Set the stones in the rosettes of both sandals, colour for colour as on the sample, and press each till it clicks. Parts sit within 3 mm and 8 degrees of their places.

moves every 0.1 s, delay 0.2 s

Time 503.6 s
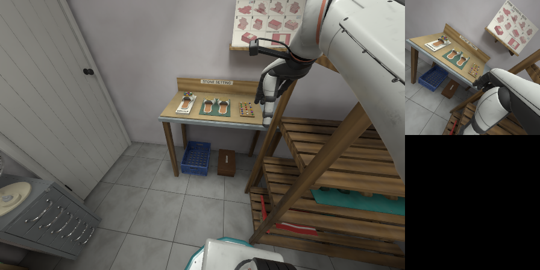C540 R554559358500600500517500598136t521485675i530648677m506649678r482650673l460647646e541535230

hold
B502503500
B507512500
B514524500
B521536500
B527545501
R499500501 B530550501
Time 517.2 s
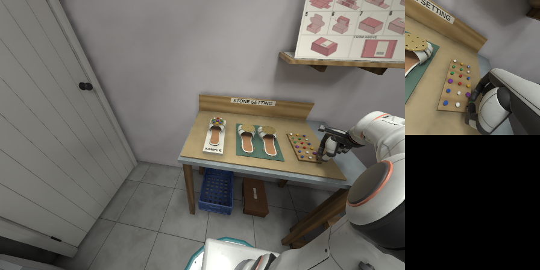C539 R642621361500600500554500584000t524551655i526578657m509563592r486559582l469558574e555534261

R463479527
R458483530
R457487531
R457491531
R457494531
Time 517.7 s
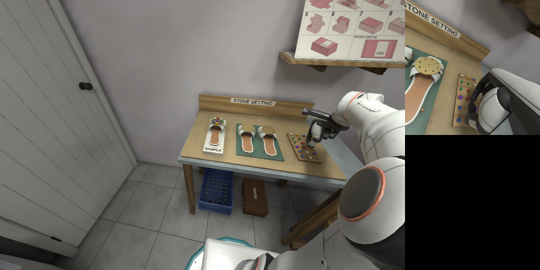C539 R626610372500600500554500584000t524551655i526578657m509563592r486559582l469559574e551533259

R457497531
R457497532
R456499531
R457501531501499501500
R457504531
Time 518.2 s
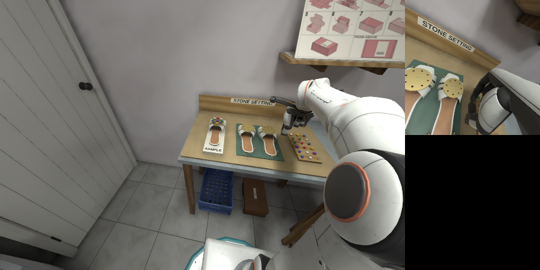C539 R602607389501600499554500584000t524551655i526578657m509563592r486559582l469559574e550534264

R459506529
R466507524
R476507517
R485506510
R491506506
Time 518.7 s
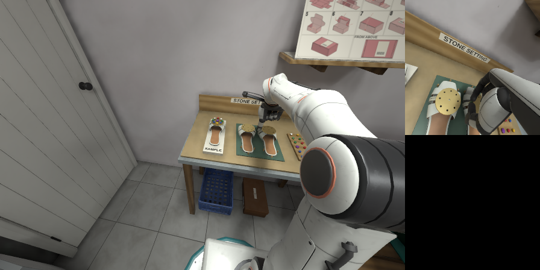C539 R581609404500600500553500585000t524551655i526578657m509563592r486559582l469559574e549536273

R496504502
R499502500
R500500499
hold
hold
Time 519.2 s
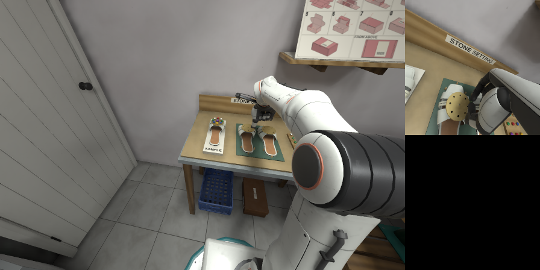C539 R574613409500600500553500585000t524551655i526578657m509563592r486559582l469559574e548536276

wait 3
R501499498
hold
R501499499
hold
hold
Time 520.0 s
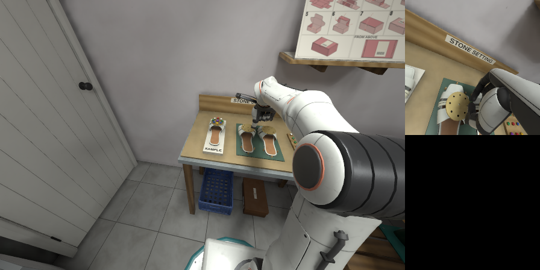C539 R575613409500600500553500585000t524551655i526578657m509563592r486559582l469559574e548536276

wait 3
R498501498
R497504498
R497504499
R499502499
R500501499
R501501499
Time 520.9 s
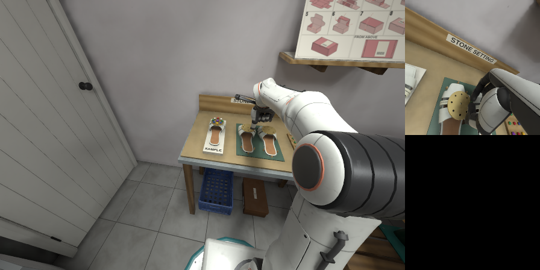C539 R574614409500600500553500585000t524551655i526578657m509563592r486559582l469559574e548536276

R501501499
Ri500496498r500501500
R500500498m500500501l500500501
hold
hold
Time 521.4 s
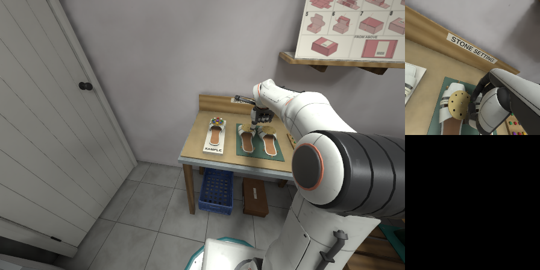C539 R574615409500600500553500585000t524551655i526578657m509563592r486559582l469559574e548536276

hold
R500499499t500502499i500498499
Rt500499500i500499500
R500498499i500501500
R501497499t500498500i500502500
R501496499t500497500i500503500
R501494499t500494500i499508500m500499504r500499503l500499502
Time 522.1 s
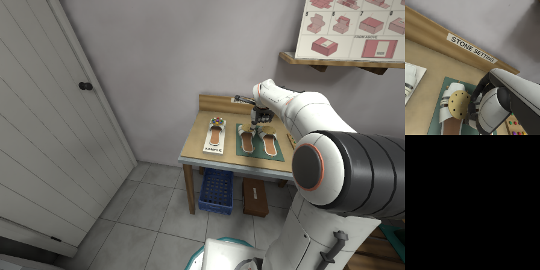C539 R574615409500600500553500585000t524551655i526578657m509563593r486560582l469559575e548536276

R503491499t500497500m500497506
R507489498i499505499m500497506r500496506l501497505
R513490496m500500508r500497505l501499504
R520491495m500500504r500497505
R531491493m500500503r500500503l501500502
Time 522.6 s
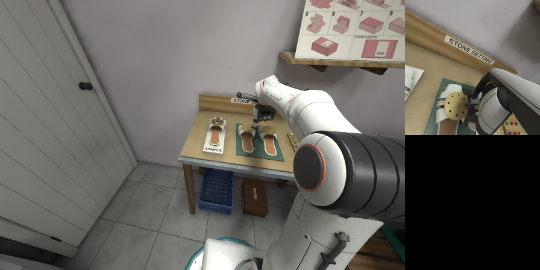C539 R575612408500600500553500585006t524546655i525587657m509560598r486558586l469557577e548536276

R539492492i500499500m500501502r500500503l500500502
R545495490r500501502l500500502
R546498490r500501502l500500503
R547499490m499501502r500501502
R546502490500501499500
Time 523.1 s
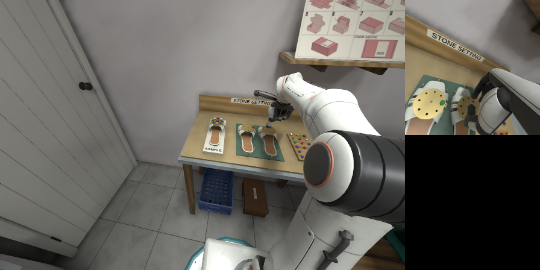C539 R595608405499600500553500585006t524546655i525587657m509561604r486556592l469556582e552536275

R546507490l501499501
R545510491
R544515491
R540520491
R528521493
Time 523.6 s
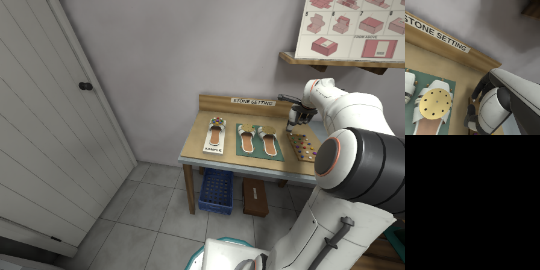C539 R621612400500600500553500585006t524546655i525587657m509561605r486557594l470555585e559538278

R517519495
R508515498
R504511498
R500507498
R499504499
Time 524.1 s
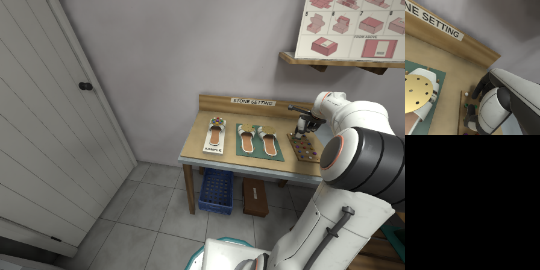C539 R632622398500600500553500585006t524546655i525587657m509561605r486557594l470555585e564540281

hold
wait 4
Ri501500500
R499499499
hold
Ri499499500
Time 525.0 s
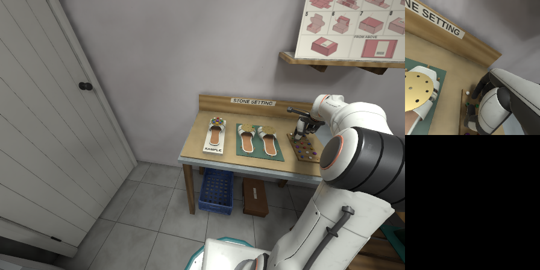C539 R632624398500600500554500584007t524546655i526587657m508561605r486557594l470555585e564541282

hold
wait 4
R498506500t500505500i501495500
R497512501
R497510501i500494500
Rt500504500i500494500
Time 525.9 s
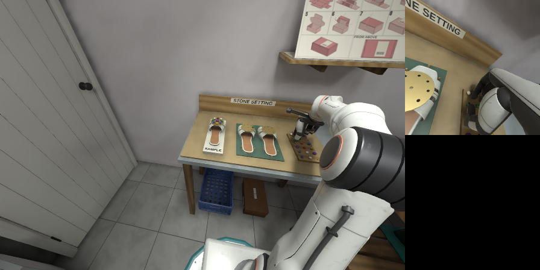C539 R632626398500600500554500584003t524549655i526585657m508562605r486557594l470555585e564541282

Rt500498500i500494500
Ri501494499
Rt500500499i501498499
Rt500505498i501497498m500500498r500500498l500500498
Rt501506498i501497498m500500495r500500496l501500496
